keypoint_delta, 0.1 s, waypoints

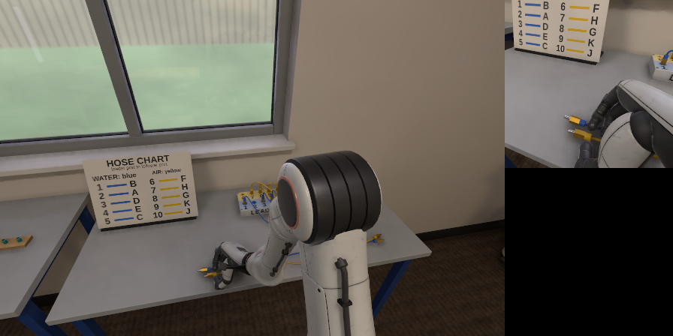R -133 772 466, -51 85 -12, -22 0 97, 10, tips 24 44 155, 25 88 156, 9 62 105, -15 57 93, -30 56 84. Base. Camera 774, 0 56 83, 100 0 0

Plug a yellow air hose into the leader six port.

R500501500500499504502499494t500504500i501495500m500500500r501500499l500500499 B500500500
